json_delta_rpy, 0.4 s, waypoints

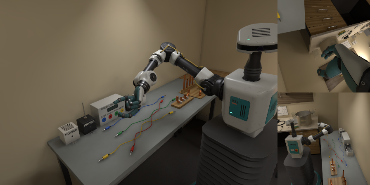R 576 -290 307, 99 -15 0, 12 79 -60, 43, tips 15 18 125, 24 75 125, 6 76 125, -10 40 66, -22 39 60. Base. Camera 875 294 661, -52 -75 -40, -81 59 -4

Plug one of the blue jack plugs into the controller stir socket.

{"arm": {"position": {"x": -15.6, "y": -26.6, "z": -98.7}, "rotation": {"roll": -44.1, "pitch": 13.1, "yaw": 18.0}, "thumb": {"thumb_x": 0.3, "thumb_y": 0.5, "thumb_z": 0.2}, "index": {"index_x": 0.0, "index_y": 0.2, "index_z": 0.0}, "middle": {"middle_x": 0.3, "middle_y": 0.0, "middle_z": -0.2}, "ring": {"ring_x": -0.1, "ring_y": 0.1, "ring_z": 0.4}, "little": {"little_x": 0.2, "little_y": 0.0, "little_z": 0.3}}}
